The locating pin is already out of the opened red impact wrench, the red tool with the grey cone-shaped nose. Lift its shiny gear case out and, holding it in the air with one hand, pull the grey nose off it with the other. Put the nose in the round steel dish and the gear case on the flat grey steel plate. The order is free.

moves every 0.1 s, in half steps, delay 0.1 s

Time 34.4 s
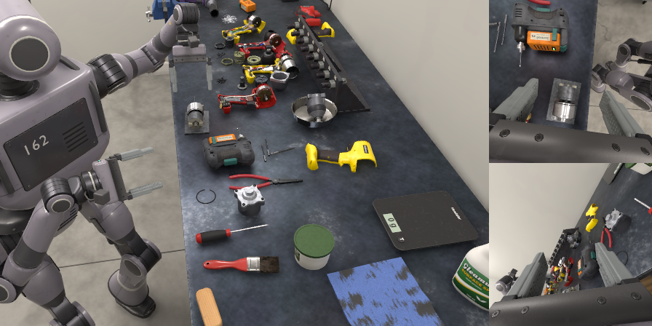C543 R449673431588507547521583448073e358726390 L460682527505589456401500489094e418685582

hold
hold
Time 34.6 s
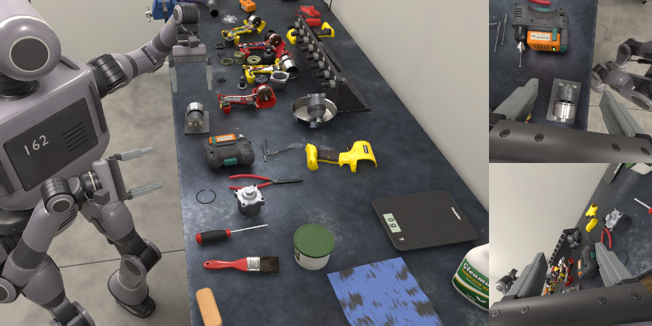C543 R449673431588507547521583448073e358726390 L460682527505589456401500489094e418685582

hold
hold
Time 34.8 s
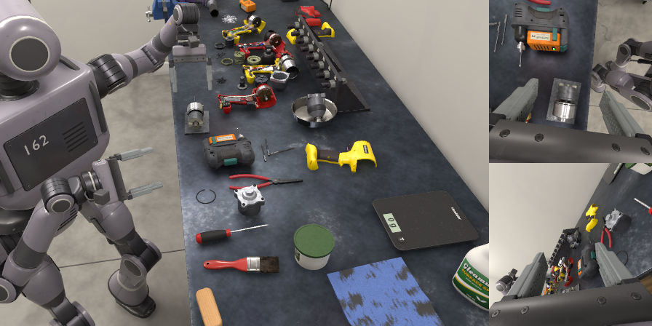C543 R449673431588507547521583448073e358726390 L460682527505589456401500489094e418685582

hold
hold
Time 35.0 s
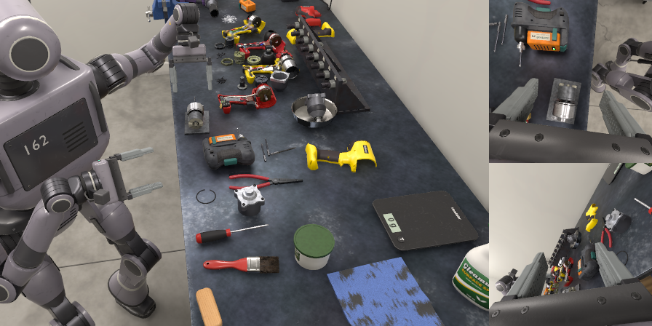C543 R449673431588507547521583448073e358726390 L460682527505589456401500489094e418685582

done
